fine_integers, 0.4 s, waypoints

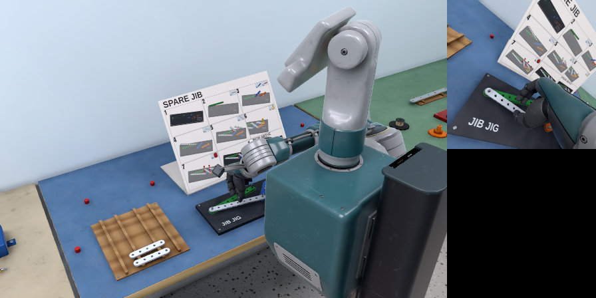R 439 -119 852, 1 -3 -100, 95 -33 2, 20, tips 15 30 124, 23 65 125, 6 64 125, -10 40 65, -21 39 58. Base. Camera -286 535 1615, 65 -54 -53, -65 -76 -2
43921,-11914,85209,25344,18070,-111,1962,1533,3027,12383,2349,6539,12536,647,6439,12481,-968,4030,6496,-2136,3898,5850,0,0,0

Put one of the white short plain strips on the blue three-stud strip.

44362,-5023,88286,24997,18632,-121,2127,1543,2889,12385,2440,6510,12534,647,6519,12487,-971,3982,6555,-2126,3897,5934,9,-12,-1
